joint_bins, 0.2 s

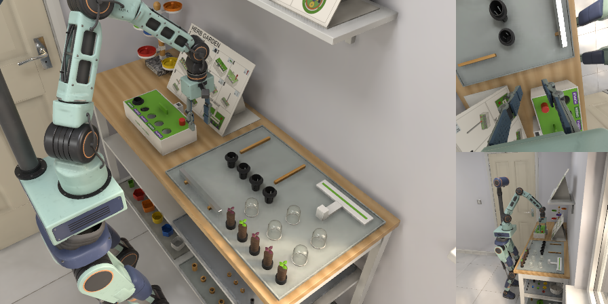R joints -39 28 -36 111 22 48 81, 473 78 137, -1 1 -100, -100 0 1, 52. Torso joints 409. Base. Camera -151 -935 1058, 44 60 -67, 80 -60 0

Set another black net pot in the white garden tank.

150 133 128 124 131 128 105 96 129 128 128 128
